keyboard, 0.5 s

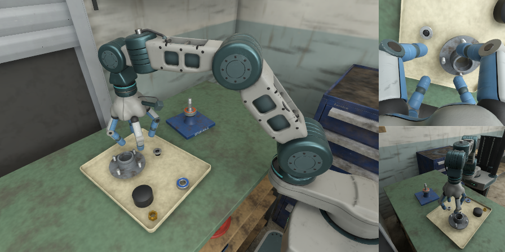R -176 425 515, 0 100 0, -91 0 -41, 73, tips 0 -46 157, 46 0 157, 0 46 157, -46 0 157. Base. Camera 525, -1 60 80, 100 2 0

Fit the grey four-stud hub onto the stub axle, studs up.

> a31 f13 s34 q4
